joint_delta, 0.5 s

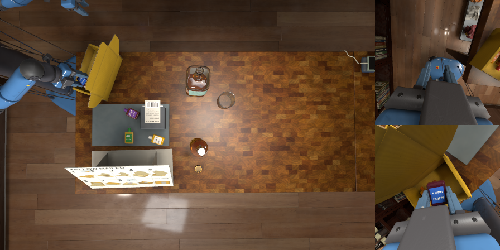R joints -23 -17 140 -7 -101 67, 368 -122 147, 40 4 -92, -65 -69 -31, 43. L joints 1 -15 136 1 -110 -1, 359 219 122, 20 -1 -98, 0 -100 1, 35. Torso joints 802. Base. Camera 845 -337 1175, 1 2 -100, 100 2 1

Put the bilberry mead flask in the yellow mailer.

R517571393514405212490 L500498502500501500500 B500500500
